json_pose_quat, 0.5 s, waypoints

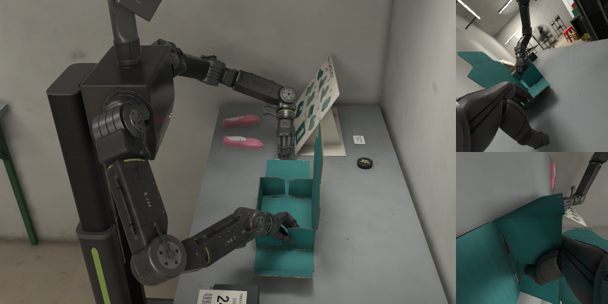R 467 -97 27, 67 -1 -75, 1 100 0, 0, tips 12 32 104, 18 43 106, 4 42 103, -10 40 101, -23 39 92. L 438 325 48, 0 -29 -96, 2 96 -29, 60, tips 12 -3 104, 18 -75 105, 4 -76 105, -10 -76 102, -22 -74 92. Base. Camera 435 -1170 990, -10 84 -53, 99 10 -5
{"right": {"position": [0.467, -0.097, 0.027], "rotation": [0.357, 0.005, 0.934, -0.002], "gripper": 0.000, "thumb": [0.012, 0.032, 0.104], "index": [0.018, 0.043, 0.106], "middle": [0.004, 0.042, 0.103], "ring": [-0.010, 0.040, 0.101], "little": [-0.023, 0.039, 0.092]}, "left": {"position": [0.438, 0.325, 0.048], "rotation": [0.001, -0.008, -0.989, 0.147], "gripper": 0.060, "thumb": [0.012, -0.003, 0.104], "index": [0.018, -0.075, 0.105], "middle": [0.004, -0.076, 0.105], "ring": [-0.010, -0.076, 0.102], "little": [-0.022, -0.074, 0.092]}, "base": [0.000, 0.000, 0.000]}

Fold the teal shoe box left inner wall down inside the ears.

{"right": {"position": [0.467, -0.096, 0.021], "rotation": [0.362, 0.004, 0.932, 0.000], "thumb": [0.018, 0.062, 0.088], "index": [0.015, 0.023, 0.096], "middle": [0.004, 0.037, 0.100], "ring": [-0.010, 0.039, 0.100], "little": [-0.023, 0.038, 0.091]}, "left": {"position": [0.443, 0.298, 0.043], "rotation": [0.003, -0.013, -0.985, 0.174], "little": [-0.023, -0.077, 0.091]}, "base": [0.000, 0.000, 0.001]}
